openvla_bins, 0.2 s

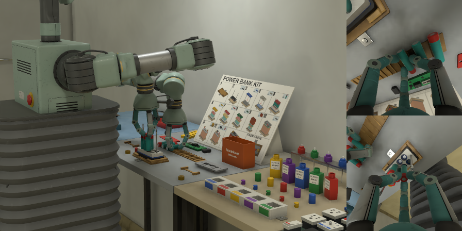R -92 61 2067, 4 96 28, -69 23 -68, 14, tips 0 -15 146, 13 7 147, -13 7 146. L 5 117 2208, 1 98 20, -52 -17 84, 25, tips 0 21 148, 18 -10 147, -18 -10 147. Base. Camera 577, -1 -98 -20

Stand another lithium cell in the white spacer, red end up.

128 130 129 128 128 128 1 128 128 128 128 128 128 128 128 128 128 128 128 128 128 128 36 128 133 126 132 125 127 124 126 126 128 128 128
